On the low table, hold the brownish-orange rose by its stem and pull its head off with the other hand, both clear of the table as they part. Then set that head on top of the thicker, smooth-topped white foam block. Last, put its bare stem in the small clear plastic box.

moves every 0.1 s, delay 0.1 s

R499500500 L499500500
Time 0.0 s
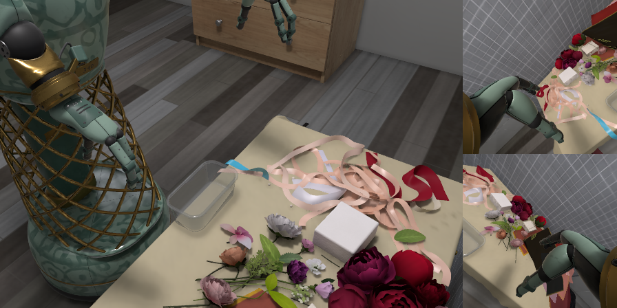C541 R458601365499600500584500445080t513490603i518589604m503590605e417509390 L517582439500600500417500555080t513510603i518411604m503410605e488531507

Lm500501500
Li498500500m500516499
Li496500500m500537488
Li496500500m501547468
Li497500500m502536463
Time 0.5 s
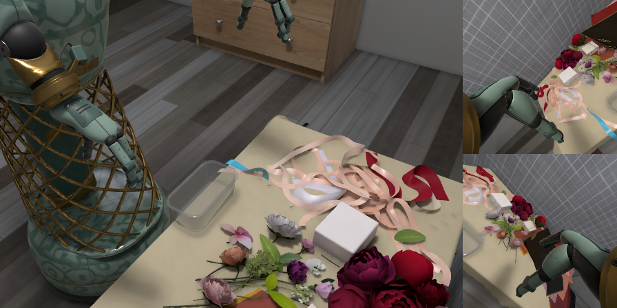C541 R458601365499600500584501445080t513490603i518589604m503590605e417509390 L517582439500600500417500555073t513510603i515411604m503437600e488531507

Lm501517472
hold
Lm500502494
Rt500501500i500499500m500499500 Lt500499500m500500496
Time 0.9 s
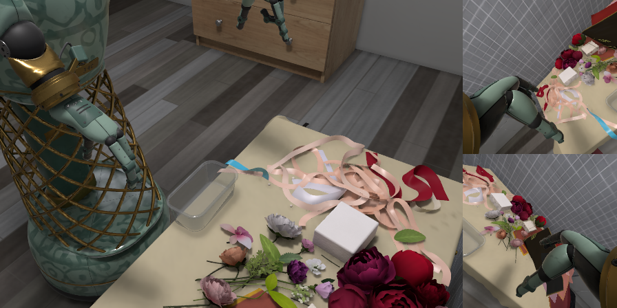C541 R458601365499600500584501445080t513490603i518589604m503590605e417509390 L517582439500600500417500555060t513511603i513411604m505463566e488531507

R503503501499497500500t500509501i500491501m500491500 L497500497498501500500t500492501i500508501
R510508502498493500500t500511501i500486501m500488500 L494501492496502499500t500489498i500511497
R518513503497489499500t500514501i500487501m500488500 L491503485493504499500t500486492i500513491
R525518504496485499500t500506500i499500500m500498500 L488505480489506499500t500487487i500512487
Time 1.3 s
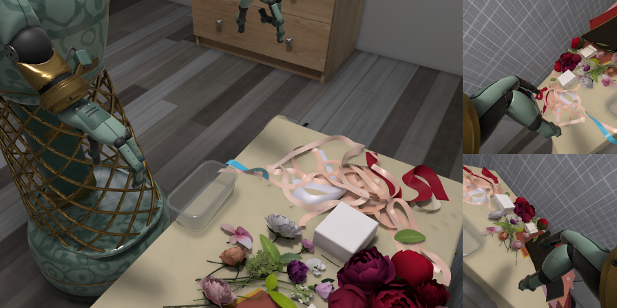C541 R460602366499600498586500449072t513497604i518580605m503582605e419510389 L516583437500600497417502556050t513504604i513419605m505463562e488531507

R528520505496483500500t500510500i500495500m500497500 L486506477487507499500t500490489i500510490
R529520505495483499500t500503500i500497500m500496500 L486506476487507499500t500490493i500510495
R529520505495482499500t500502500i500497500 L486506476487507499500t501491497i501510498
R529520506495482499500t500503500m500499500 L485506476487507499500t501489499i501512500
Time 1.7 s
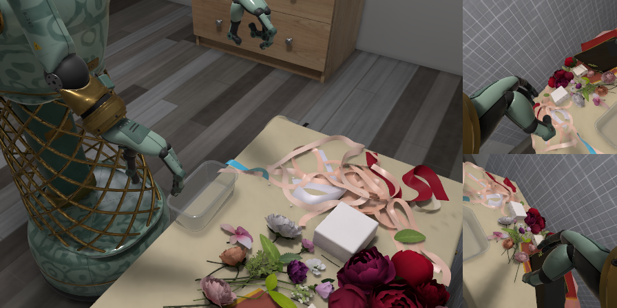C541 R474612367501600491597497475054t513507605i518573606m503575605e430518385 L511585426501597477424515563025t513487591i513435592m505463562e490533505

R529520505495482499500t501514499i500493500m500497500 L485506476487508499500t501490500i501508500
R529520505495482499500t500499500i500499500m500498500 L485507476486508499500
R529520505495482499500t500496500 L486507476486507499500i500503500
R529520505496482499500 L487506477487507499500t500502499i501503499
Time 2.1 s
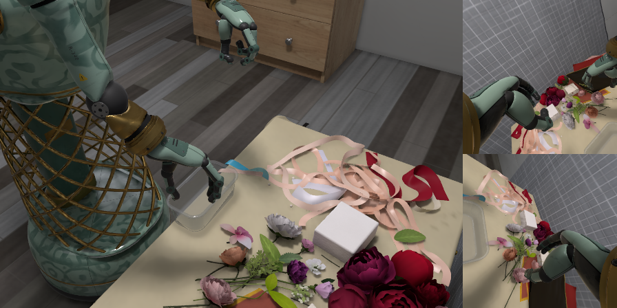C541 R487621370504599484600496503046t513512605i517570606m503572605e438529381 L504588414498591458432530567010t514477591i514444592m505464562e495539502

R526518504496484499500 L488505480489506499500t500499498i502510497m500500498
R522515503496486499500 L490504483491505499500t500499500i500501500m501500500
R516511503497489499500 L492503488493504499500t500498499i500502499e506518493
R510507501498493499500 L495502492495502500500t500499500i499496501m500500501e504516496
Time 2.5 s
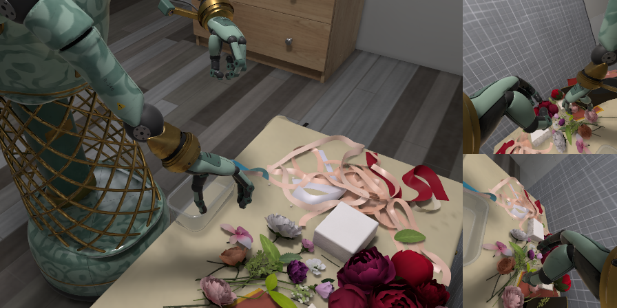C541 R499629371509598480597496526052t513507605i517572606m503572605e441541376 L500590405495584445438540567006t514476590i515449591m505464561e499547498

R504504501 L497501496497501500500e503512499
R500501500500499499500 Lt500499501
R499500500
hold
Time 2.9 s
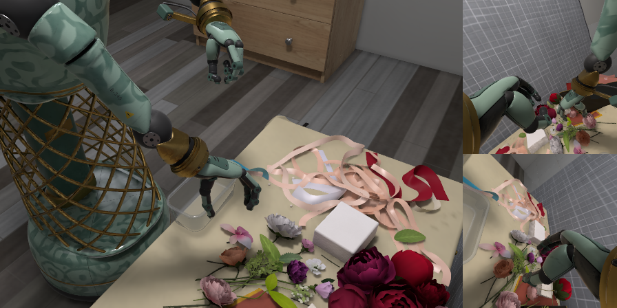C541 R501630371511597479595496530052t513507605i517572606m503572605e442545374 L499591404494581442439543567007t514475590i515447591m505464562e500552497

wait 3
R498499501 L498500500
R497499501
hold
hold
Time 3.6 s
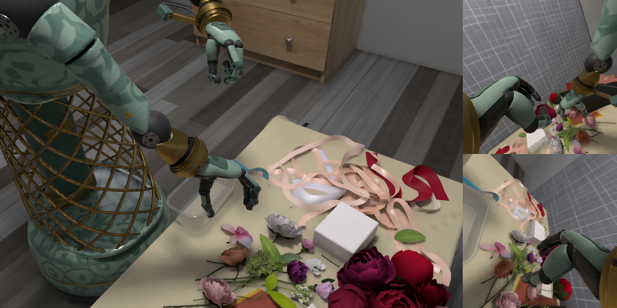C541 R501630371511597480595496530052t513507605i517572606m503572605e442545374 L499591404494581442439543567006t514474591i515447591m505464562e500552497

hold
R499503501e500506500 L498502499e500503498
R499509501e500513500 L498509499e500510498
R499517500e500520498 L499517500e500517499
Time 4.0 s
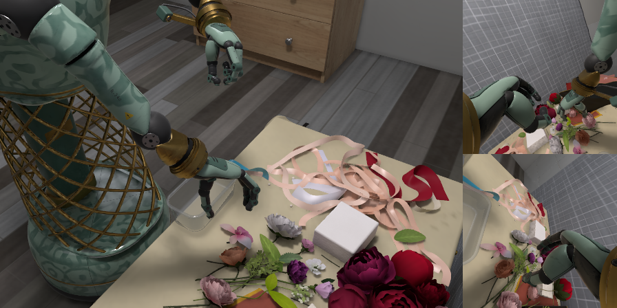C541 R501631372511597479595496530052t513507605i517572606m503572605e442545374 L499592404494581442439543567006t514474591i515447591m505464562e500553497

R499523500e501525498 L499523500e501522499
R499526500e502528499 L499526500e501530499
R498523500e501525498 L499523500e501527499
R498519501e500522498 L499519500e500520499
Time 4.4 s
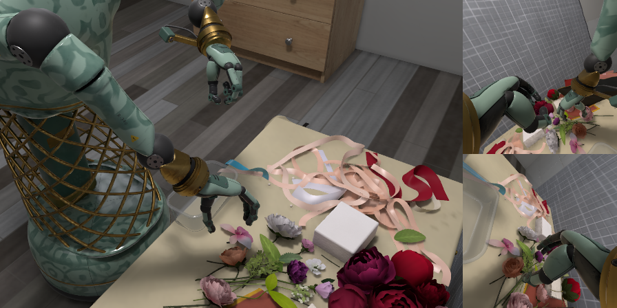C541 R501642371511597479595496530052t513507605i517572606m503572605e442555374 L499602404494581442439543567006t514474591i515447591m505464562e500563497

R499517501e499520498 L499517500e500515498
R499512501e498517498 L498512500e499511498
L499505500
R499500500
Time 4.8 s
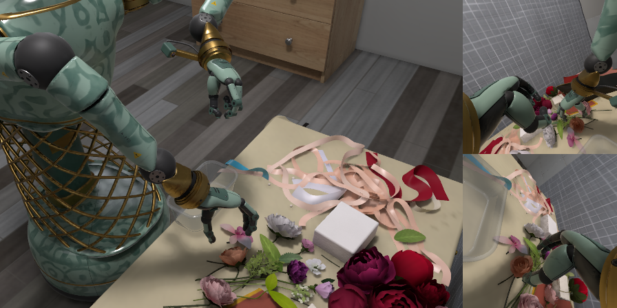C541 R501648372511597479595496530052t513507605i517572606m503572605e442562374 L499609404494581442439543567006t514474591i515447591m505464562e500570497

hold
hold
hold
R500509499
R501517499
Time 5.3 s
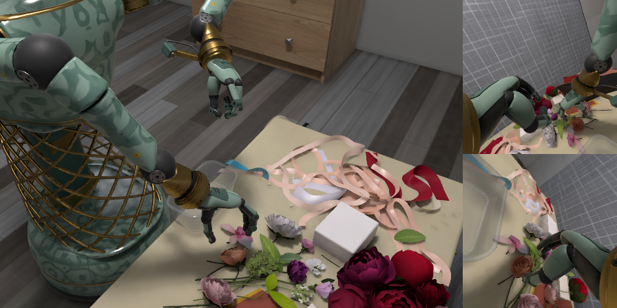C541 R501648372511597479595496530052t513507605i517572606m503572605e442563374 L499608404494581442439543567006t514474591i515447591m505464562e500570497

R501519498
R500517498499500500500
R500515498
R501513498
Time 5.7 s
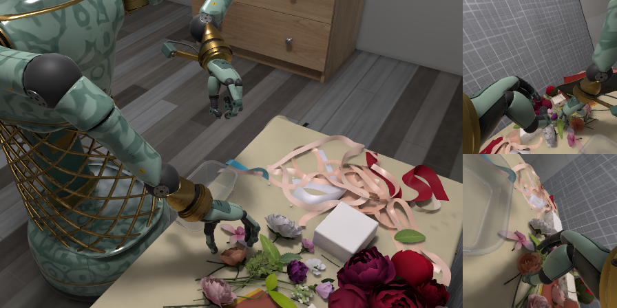C541 R502656370511597479595496530052t513507605i517572606m503572605e443570373 L499609404494581442439543567006t514474591i515447591m505464562e500570497

R500512498
R499510499
R499506499
hold
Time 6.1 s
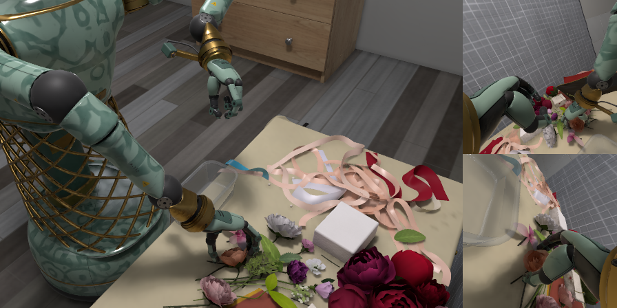C541 R502661370510597479595496530053t513507605i517572606m503572605e443576373 L499609404494581442439543567006t514474591i515447591m505464562e500570497

hold
hold
Rt500505500i500497500m500495500
hold
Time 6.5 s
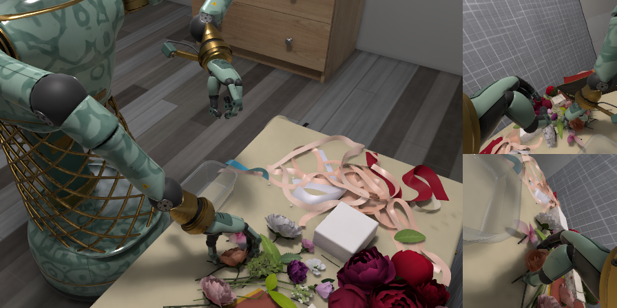C541 R503662369511597479595496530053t513507605i517572606m503572605e443576372 L499609404494581442439543567006t514474591i515447591m505464562e500570497

Ri500497500m500495500
Rt500499500i500496500m500499500
hold
Ri500501500
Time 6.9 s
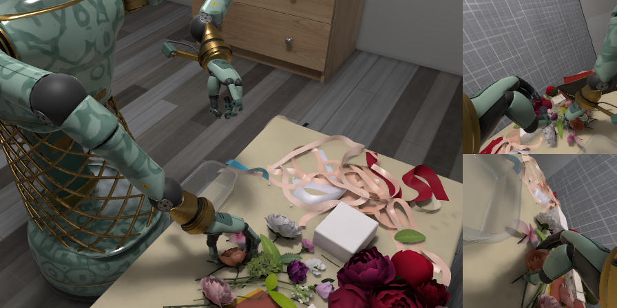C541 R503662369511597479595496530046t513510605i517569606m503568606e443576372 L499609404494581442439543567006t514474591i515447591m505464562e500570497

Rt500507499i500499499m500498499
Rt501513499i500496499m500496499
Rt501515498i500492499m500495499
Rt500512499m500494499
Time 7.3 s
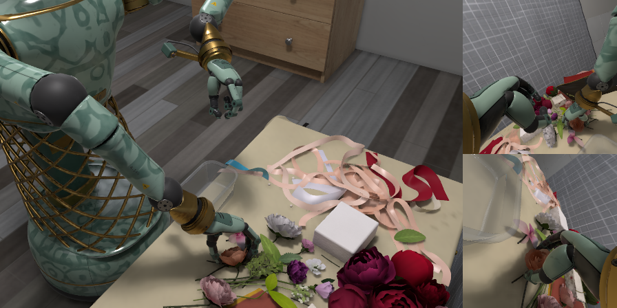C541 R502662369511597479595496530043t513512604i517567605m503568605e443576372 L499609404494581442439543567006t514474591i515447591m505464562e500570497

Rt500510499i500491499m500491499
Rm500490499
Rt500511498
Rt500512498
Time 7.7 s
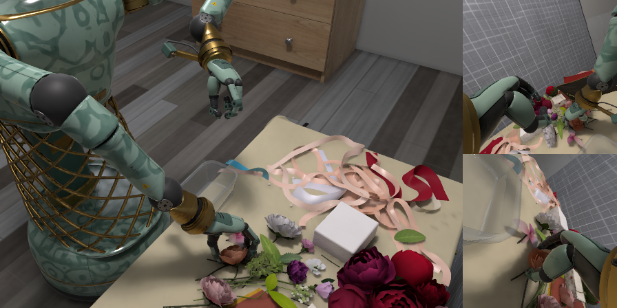C541 R503662369511597479595496530036t513515604i518563605m503565605e443576372 L499609404494581442439543567006t514474591i515447591m505464562e500570497

Rt500513498
Rt500513498i500494499m501492498
hold
R499500501501500500500 L498500500
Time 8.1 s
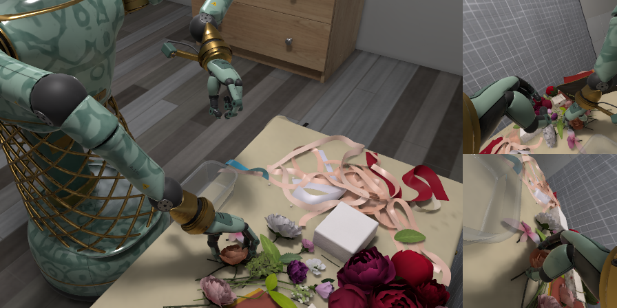C541 R502662369511597479595496530033t513517604i518561605m503564605e443576372 L499609404494581442439543567006t514474591i515447591m505464562e500570497

R498498501505500500500 L495500499497503500500e501516505
R497496500509500500500 L495499501494504500500
R497494498511500500500 L497499503491504499500
R497493496512500500500 L496500503490506498500
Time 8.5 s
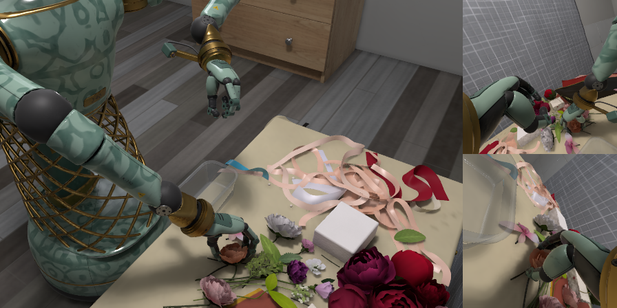C541 R502661370510599488595494530033t513517604i518561605m503564605e439579367 L497608404492578438442547566006t514474591i515447591m505464562e500576499

R496493494513500499500 L496500503489506499500
R495492494516500499500 L495500503487507499500
R494491495518500499500 L496500504486507499500
R492491495519500498500 L496500504485507499500
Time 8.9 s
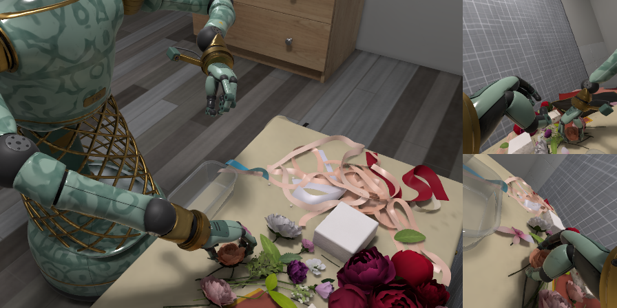C541 R501658367510599510595487528033t513517604i518561605m503564605e428591358 L496608405486566426449560562006t514474591i515447591m505464562e494595506

R491491495519499498500 L495500504485508499500
R490492496518499498500 L494501504485508499500
R489493497516499495500 L494501503485508499500
R488493500510499489500 L495500503487507499500
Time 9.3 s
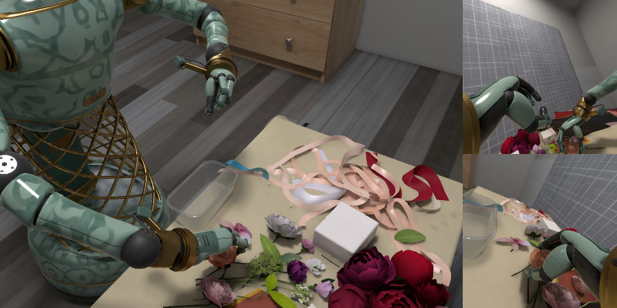C541 R497654366513592537594477524033t513517604i518561605m503564605e423598358 L494607406478548415457574552006t514474591i515447591m505464562e487605509

R488493502504499485500 L495500503490505499500
R489493503502500484500 L496500502493503499500e501503498
R491491505501500485500 L498500501496502500500e504499498
R495486510501499488500
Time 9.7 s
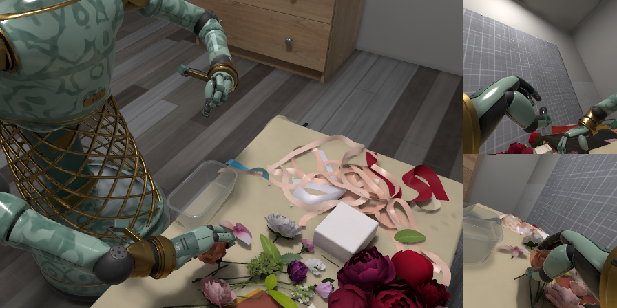C541 R493651367533584543586455523033t513517604i518561605m503564605e413604355 L492607407473536411462581544006t514474591i515447591m505464562e485609509

R498481514502499491500
R500478516503499493500
R500479516504500494500
R500485510508502498500
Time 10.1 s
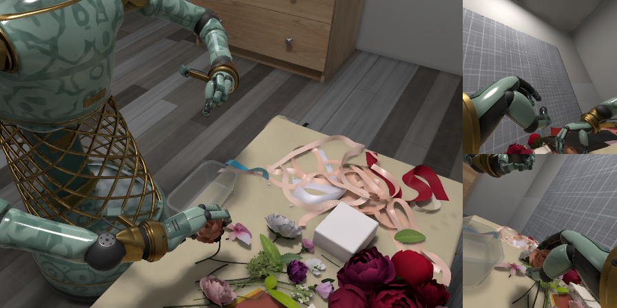C541 R493643372542579545580444522033t513517604i518561605m503564605e407605353 L492607407472535411462581544006t514474591i515447591m505464562e485608509

R499491505513503503500
R499493503516504506500
R499494503517504506500
R498494503517504506500
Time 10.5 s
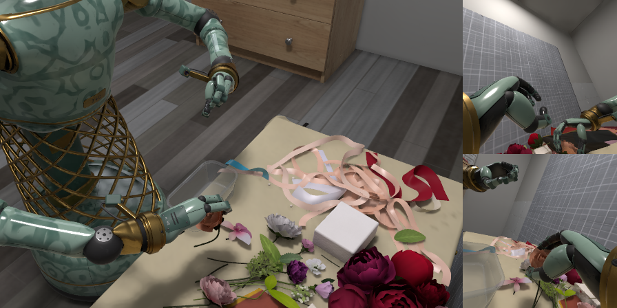C541 R493638375542570558583444506033t513517604i518561605m503564605e405604353 L492607407472535411462581544006t514474591i515447591m505464562e485608509

R498493503517505506500
R498493503517505506500
R498494503517505506500
R498494503516505506500
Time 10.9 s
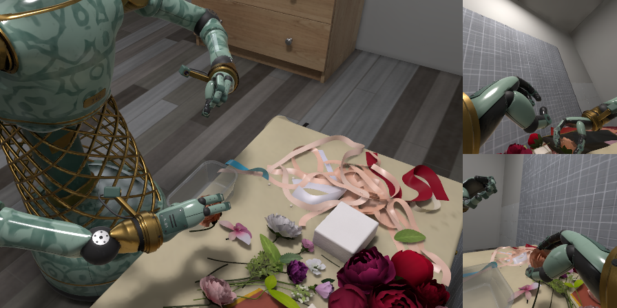C541 R492635377541558570587452489033t513517604i518561605m503564605e404605353 L492607407472535411462581544006t514474591i515447591m505464562e485608509

R498494503516505506500
R498494503517505506500
R498494503517505505500
R497494503517504505500
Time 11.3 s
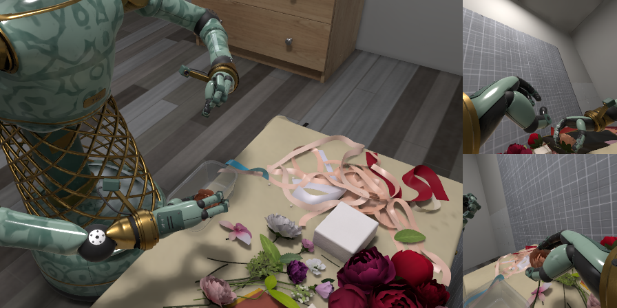C541 R492631378543540581589468469033t513517604i518561605m503564605e402605353 L492607407472535411462581544006t514474591i515447591m505464562e485608509

R497494503516504506500
R498494504516505506500
R498494504517505506500
R498494504517505506500
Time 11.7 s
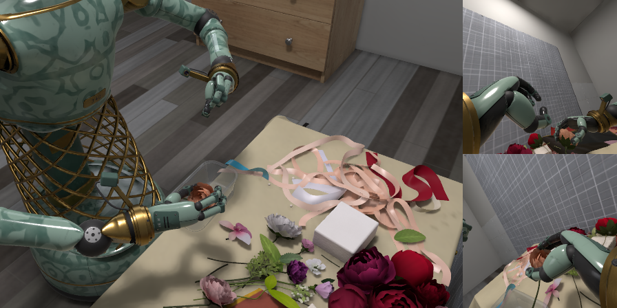C541 R491628380546523586589485457033t513517604i518561605m503564605e399606353 L492607407472535411462581544006t514474591i515447591m505464562e485608509

R497494504517505506500
R497494504517504506500t502512498i499495499m500491498
R498495504516504506500
R498494504516505506500
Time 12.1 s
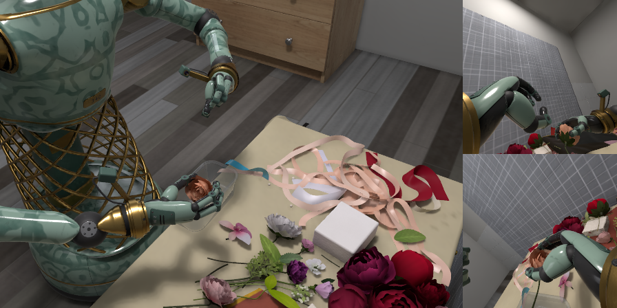C541 R490625381550505586586506450033t514517604i518561605m503564605e397607353 L492607407472535411462581544006t514474591i515447591m505464562e485608509

R497494504517505506500
R497494505516504506500
R498494505515504505500t499512498
R498495504513504504500
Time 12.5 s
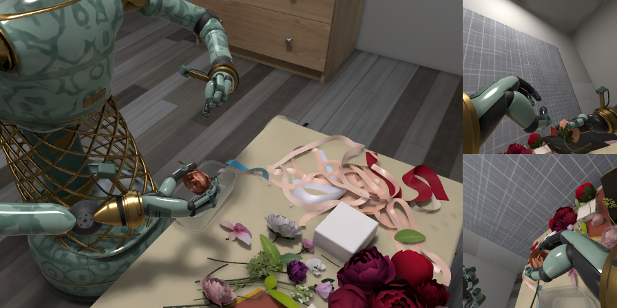C541 R490622383557489582581527448033t514517604i518561605m503564606e394608354 L492607407472535411462581544006t514474591i515447591m505464562e485608509

R498497503510503503500
R498498502506502502500
R499498501503501501500
hold
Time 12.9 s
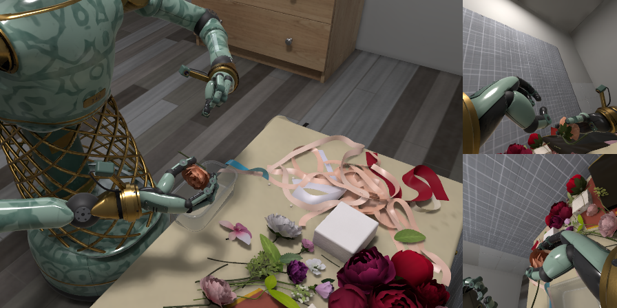C541 R489620384561481577577537448033t514517604i518561605m503564606e392610355 L492607407472535411462581544006t514474591i515447591m505464562e485608508

hold
L498501500
L494508497500500499500
L489517494499499497500
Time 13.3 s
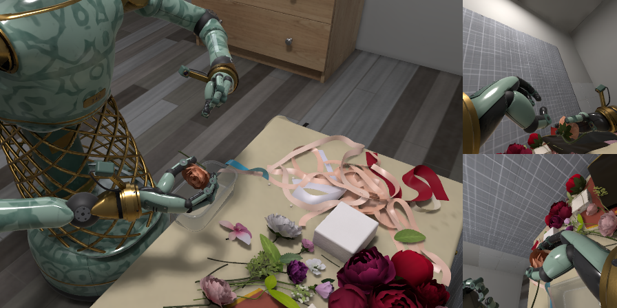C541 R489620384561481577577538449033t514517604i518561605m503564606e392610355 L492607407472536411462581544006t514474591i515447591m505464562e485608508

L484524492499498496500
L481528491500498496500e489519490
L484525490500498497500e492514490
L488519491500498498500e494511490
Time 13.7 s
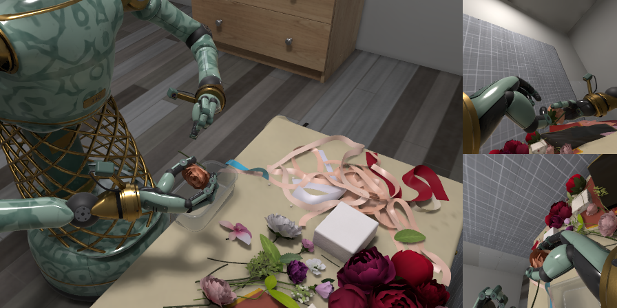C541 R489620384561481577577537449033t514517604i518561605m503564606e392610355 L486617403476536410465583543006t514474591i515447591m505464562e481616505

L491513491e497508489
L494509489e501505488
Rt499512497m501491497 L496506489
L497504490
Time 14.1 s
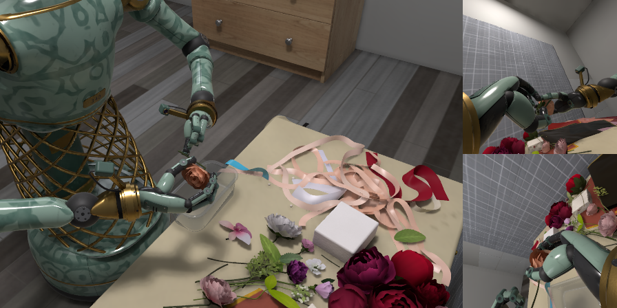C541 R489620383561481577577537449033t514517604i518561605m503564606e392610355 L482624398478536409465584542006t514474591i515447591m505464562e479620500

L498502494
hold
hold
hold
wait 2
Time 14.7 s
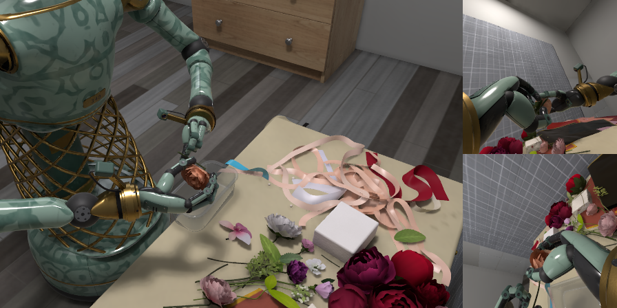C541 R489620383561481577577537449033t513517604i518561605m503564605e392610355 L481624396478536409465584542006t514474591i515447591m505464562e479622498

L501500502
hold
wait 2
L499500500t500495500i500504501
L499501499
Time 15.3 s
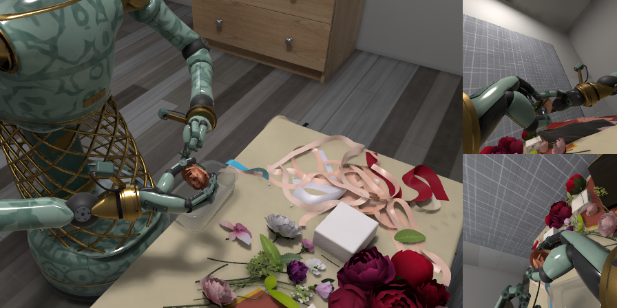C541 R489620383561481577577537449033t513517604i518561605m503564605e392610355 L482625396478536409465584542006t514474591i515447591m505464562e479621498

L499501499i500505500
Lt500497500i501506500
Li501506500
Lt500498500i501505500
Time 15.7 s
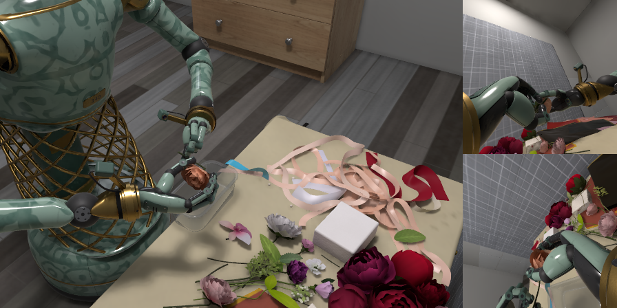C541 R489620383561481577577537449033t513517604i518561605m503564605e392610355 L481625395478536409465584542000t514469591i515453592m505464562e479622497

Lt500497500i500504499
Lt500496500i500503499
Lt500500499i500501499
Lt501498498i501504498
Lt501497497i501505497m500500498
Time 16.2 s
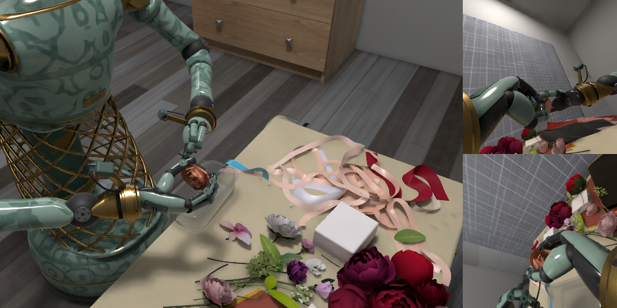C541 R489620383561481577577537449033t513517604i518561605m503564605e392610355 L481625395478536409465584542000t514467591i516456592m505464562e479621498

Lt501496498i501505497m500500497
Lt501494497i501506496
Lm500500497
Lt501496498i501504497
Lm500500497
hold
Lm500500497
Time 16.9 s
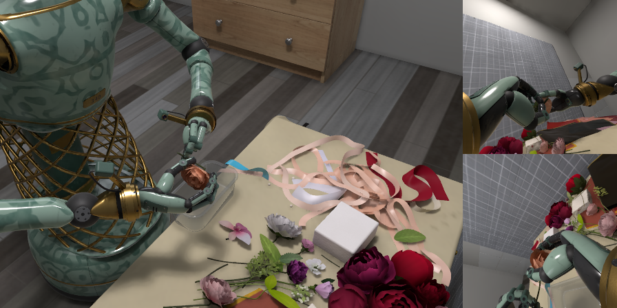C541 R489620383561481577577537449032t513517604i518560605m503564605e392610355 L481625395478536409465584542000t515468590i516456592m505464556e479622497

hold
hold
R499499495
R498498489
R497498486 Li501505497m500499500
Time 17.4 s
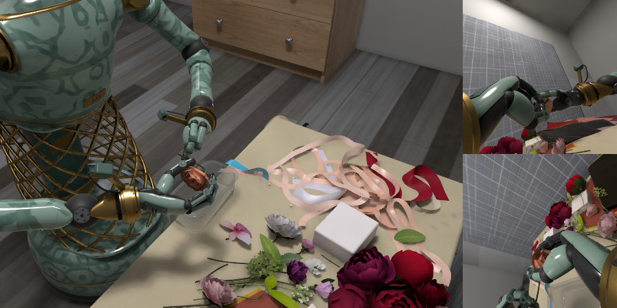C541 R489620382561481577577537449026t512521603i517558604m504561604e392610355 L481625395478536409465584542000t515467590i516456592m505464554e479622497

R497497486t501508499i500496500m500497500
R498497487t501505500i500496500m500498501
R498498490t500496503i500499501m500499502
Rt500496503i500499502m500498502
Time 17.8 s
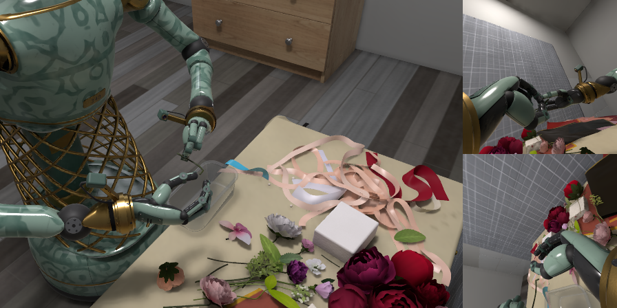C541 R488619376561481577577537449012t513530602i517554604m504555604e391605352 L481625395478536409465584542000t515467590i517456592m505463554e479621498

Rt500498502m500497501
Rt500502500i500496500m500496500
Rt500504500i500493500m500495500
Rt500504500m500495500
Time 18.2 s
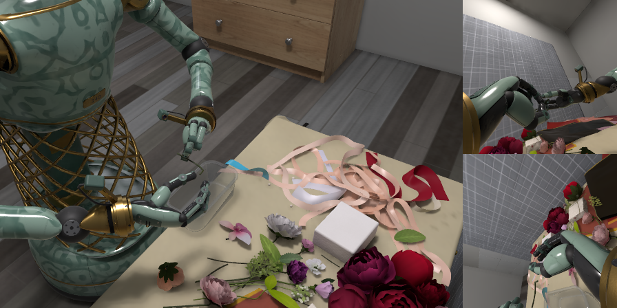C541 R488619375561481577577537449012t513527604i517553606m504552605e391605352 L481625395478536409465584542000t515467590i517456592m505463554e479622498

Ri500494500m500495500 Lt500496498i500505497m500500499
Rt500503500i500493499m500495500
Rt500504500m500495500 Lt500495498m500500498
R499500499498500501500t500493500i501507500m500508500 Lt501495497i501505497
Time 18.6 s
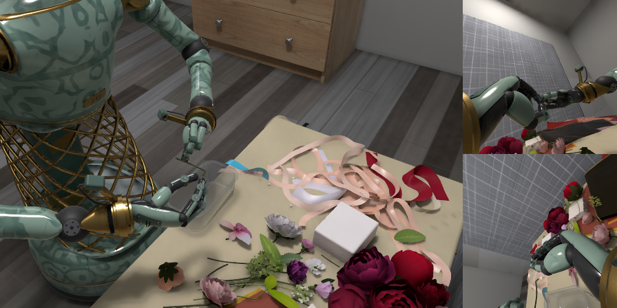C541 R488619375561481577577537449002t513531604i517545606m504546605e391605352 L481625395478536409465584542000t515467590i516458591m505463554e479622498

R497501497495500503500t500484500i500517500m500515500 Lt501494497i501505497
R495502495492500505500t500476500i500528500m500524500 Lt501493497i501506497
R493503492488500508500t500473500i500525500m500524500 Lt501493496i501507496
R492504490485500509500i500520500 Lt501492496i501507496
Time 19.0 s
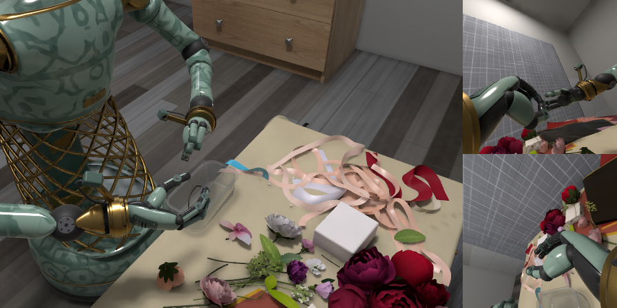C541 R486620373561492578575537445035t513515605i518564606m504563606e390601351 L481625395478536409465584542000t515466590i517458591m505463552e479622498

R491504489484500510500m500512500 Li500507495
R491504489485500510500 Lt501495498i500504498m500499499
R492504490485501510500 Lt500499499i499501499m500499500
R492505491484500510500 Lm500500502
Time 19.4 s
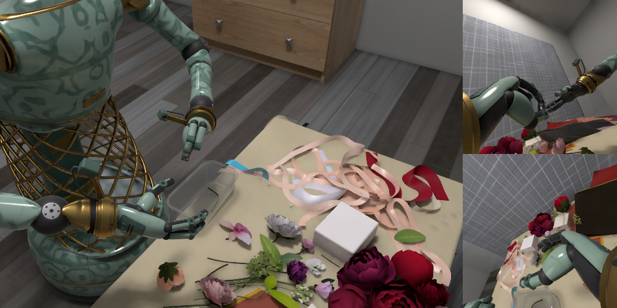C541 R483623368561519577569534437066t513500605i518578606m504578606e389589347 L481625395478536409465584542000t515466590i518459591m505462552e479622498

R492505491484500510500 Lm500501504
R493505491484500510500 Li500501499
R493506492484500510500 Lm500501503
R493507493484500510500 Lm500500502
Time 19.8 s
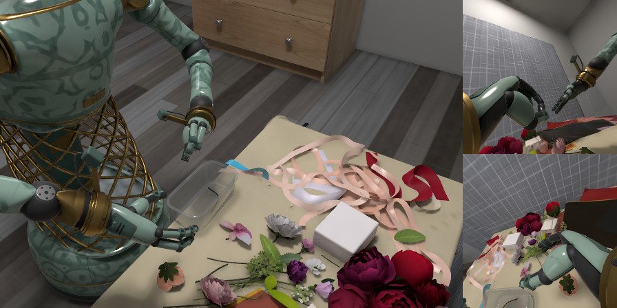C541 R480626364557542570565529430066t513499604i518578606m504579606e391576345 L481625395478536409465584542000t514467590i516458591m505463555e479622498

R494508494485500510500
R494509495484500510500
R494511496484501510500
R494513497484501510500
